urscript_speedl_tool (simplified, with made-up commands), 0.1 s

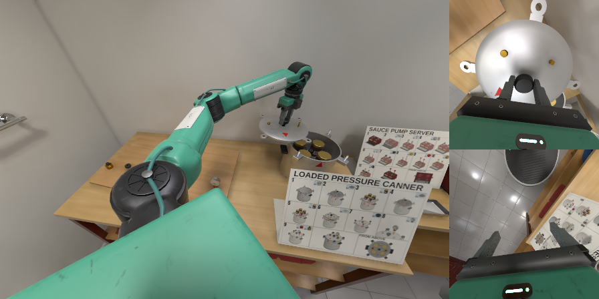R 368 307 -26, 0 100 0, -54 0 84, 110. L 287 372 630, 0 100 0, 81 0 59, 40. Base. Head 57 41. Camera 1452, 0 66 75, 100 0 0

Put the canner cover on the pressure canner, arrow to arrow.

right: speedl(in_tool([-0.002, -0.003, 0.001, 0.00, 0.00, 0.00]), a=5)
right: rq_move(0)
left: speedl(in_tool([-0.161, 0.166, 0.000, 0.00, 0.00, 0.00]), a=5)
left: rq_move(186)
set_base([0.000, 0.000, 0.00])
set_head([0.00, 0.00])
